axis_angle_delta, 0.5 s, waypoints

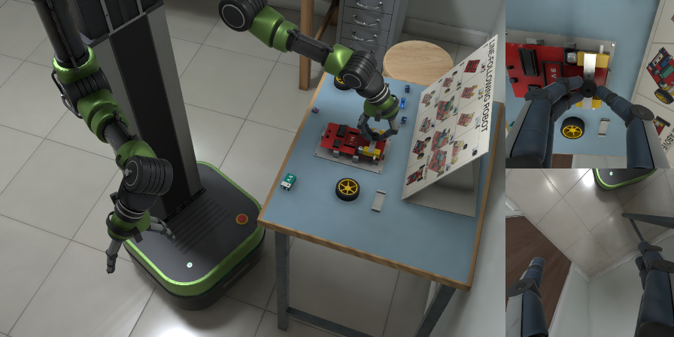R 395 -360 981, 0 0 -100, 17 99 0, 126, tips 0 -75 146, 12 74 147, -12 74 147. L 531 341 878, 0 1 -100, 92 40 1, 16, tips 0 17 145, 12 -18 147, -12 -15 146. Base. Camera 1031 -566 2059, -45 40 -80, 71 71 -5

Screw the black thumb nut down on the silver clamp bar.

right position: 0.0 0.0 0.0; thumb: 0.0 0.0 0.0; index: 0.0 0.0 0.0; middle: 0.0 0.0 0.0
left position: -0.1 0.2 -0.1; rotation: -0.02 0.01 1.00 43.7; gripper: 2.5; thumb: 0.0 0.5 0.0; index: 0.0 -0.4 0.0; middle: 0.0 -0.5 0.0
base: 0.0 0.0 0.0
